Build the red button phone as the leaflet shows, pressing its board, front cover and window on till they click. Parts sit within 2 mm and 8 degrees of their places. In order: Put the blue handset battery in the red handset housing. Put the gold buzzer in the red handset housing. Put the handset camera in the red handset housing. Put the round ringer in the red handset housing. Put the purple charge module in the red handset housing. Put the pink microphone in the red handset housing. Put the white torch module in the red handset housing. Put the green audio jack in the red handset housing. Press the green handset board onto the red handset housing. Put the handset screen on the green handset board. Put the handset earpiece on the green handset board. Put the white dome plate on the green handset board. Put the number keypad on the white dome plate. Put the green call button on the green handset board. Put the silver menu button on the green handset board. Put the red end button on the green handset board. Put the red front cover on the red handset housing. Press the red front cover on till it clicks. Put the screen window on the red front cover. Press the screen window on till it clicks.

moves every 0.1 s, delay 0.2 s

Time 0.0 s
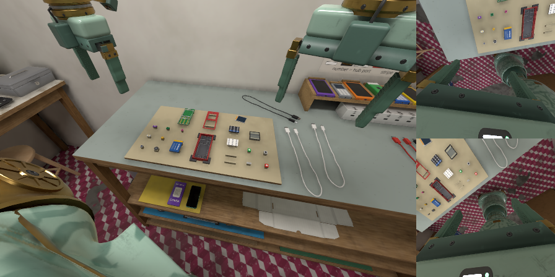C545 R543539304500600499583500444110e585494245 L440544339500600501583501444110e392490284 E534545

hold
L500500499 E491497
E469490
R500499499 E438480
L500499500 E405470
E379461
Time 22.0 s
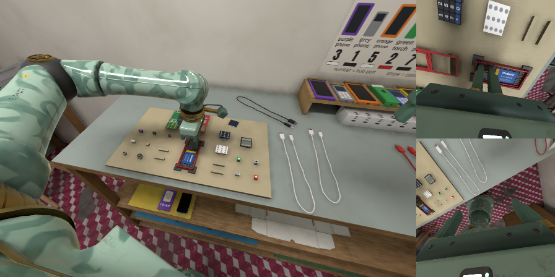C547 R584539289500600500589500454110e613497224 L489605340500600501479501402010e418540329 E528547

L500501500
hold
L500501499
hold
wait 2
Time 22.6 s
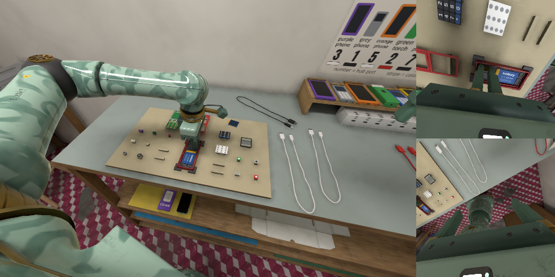C547 R584539289500600500589500454110e613497224 L489605340500600501479501402010e418540329 E528547

L499500500
hold
hold
L500500500500500500510
L500500500500500500505
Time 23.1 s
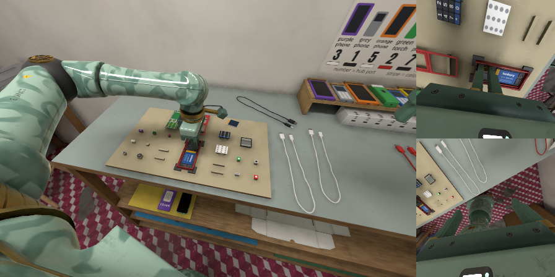C547 R584539289500600500589500454110e613497224 L489606340500600501479501402010e418540329 E528547

hold
hold
hold
hold
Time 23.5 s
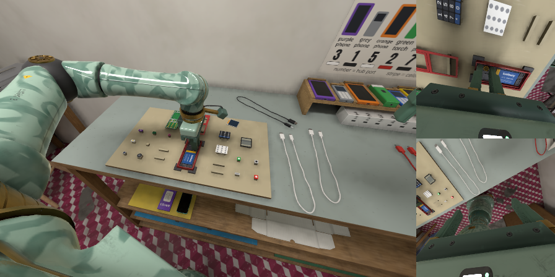C547 R584539289500600500589500454110e613497224 L489606340500600501479501402015e418540329 E528547

L500491499
L498484499
L490487498
L481494497
L469496496
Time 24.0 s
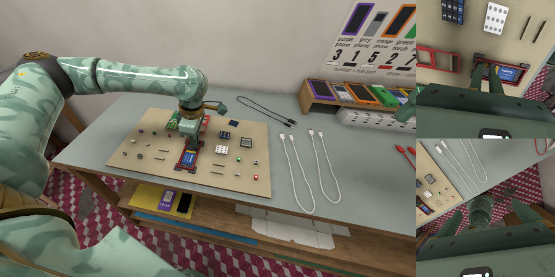C547 R584539289500600500589500454110e613497224 L487601340500600501479501402015e415538328 E528547

L459495494
R499499499 L454496493
L452498493
L452500493
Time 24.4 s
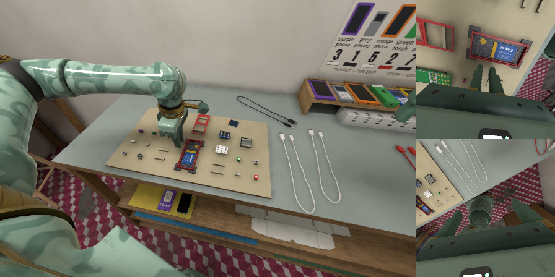C547 R584539289500600500589500454110e613497224 L473600338500600501479501402015e405538323 E528547

L452500493
L452500493
L452500494
L454502494
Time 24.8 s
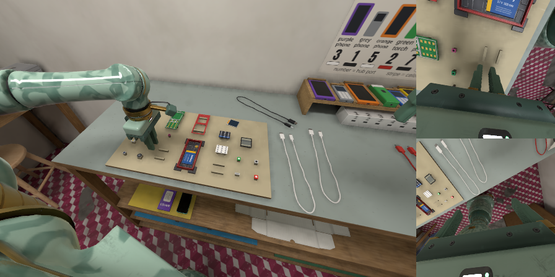C547 R584539289500600499589500454110e613497224 L452600335500600501479501402015e387539308 E528547

L459504494
L469504495e486503473
L480504497e491505483
L490504499
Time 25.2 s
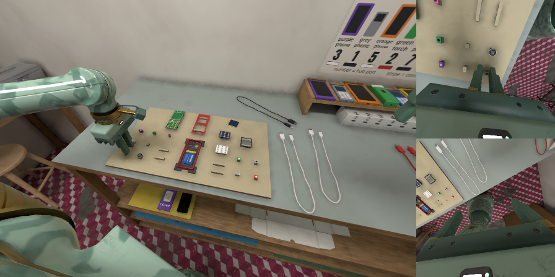C547 R584538289500600500589500454110e613497224 L433601332500600501479501402015e375540291 E528547

L497504500
L499503500501500500500
L500501500
hold
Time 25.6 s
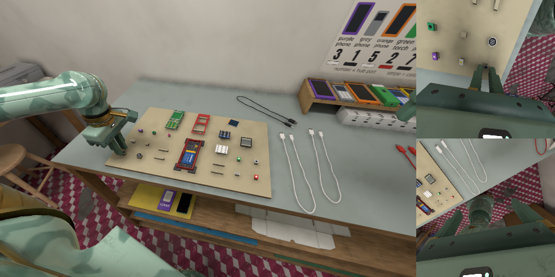C547 R584538289500600500589500454110e613497224 L429602332500600501479501402015e373540286 E528547

hold
hold
L500503499500499501500
L500506499500499501497
hold
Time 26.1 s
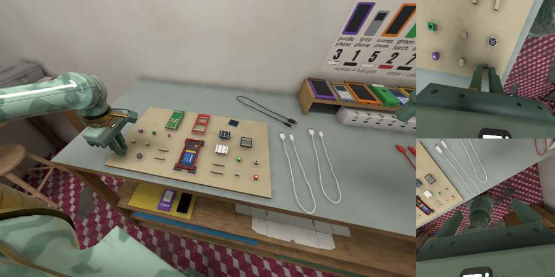C547 R584538289500600500589500454110e613497224 L429603332500600501479501402015e373541285 E528547

L500501500500500500497
hold
L500499499500500500497
hold
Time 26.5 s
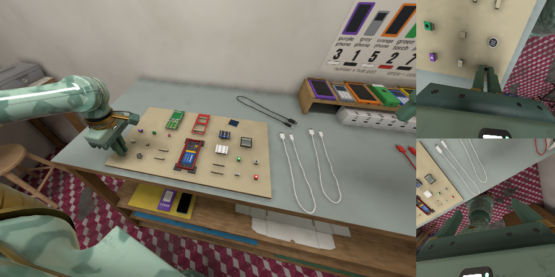C547 R584538289500600500589500454110e613497224 L429604332499600501479501402009e373540286 E528547

L500500500
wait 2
L500495499
L502490499
L509491500
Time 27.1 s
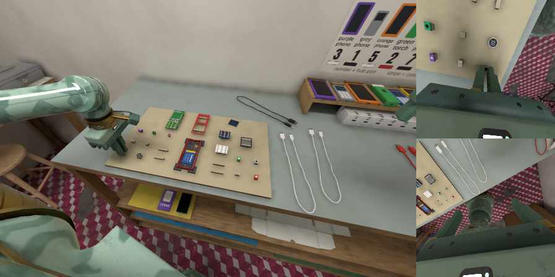C547 R584538289500600500589500454110e613497224 L429604332499600501479501402008e373540286 E528547

L519494501
L530494503
L539494503
L545496503
